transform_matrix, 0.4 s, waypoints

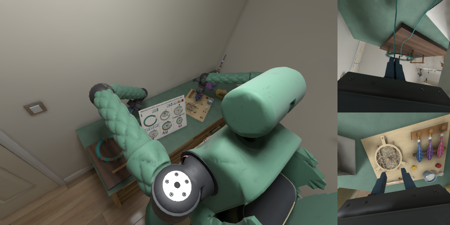R 621 -611 169, 0 1 -100, 40 -92 -1, 41. L 751 42 143, -28 77 -58, -94 -34 1, 2. Base. Camera 62 371 1130, 43 -49 -76, -61 -78 16
right matrix: 0.917 0.399 -0.003 0.621 0.399 -0.917 0.006 -0.611 0.000 -0.006 -1.000 0.169; gripper: 0.041
left matrix: 0.190 -0.941 -0.280 0.751 -0.545 -0.338 0.767 0.042 -0.816 0.006 -0.577 0.143; gripper: 0.002
base: 0.000 0.000 0.000

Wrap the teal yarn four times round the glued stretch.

right matrix: 0.917 0.399 -0.003 0.621 0.399 -0.917 0.006 -0.611 0.000 -0.007 -1.000 0.169
left matrix: 0.243 -0.876 -0.417 0.739 -0.452 -0.483 0.750 0.124 -0.858 0.006 -0.513 0.088; gripper: 0.005
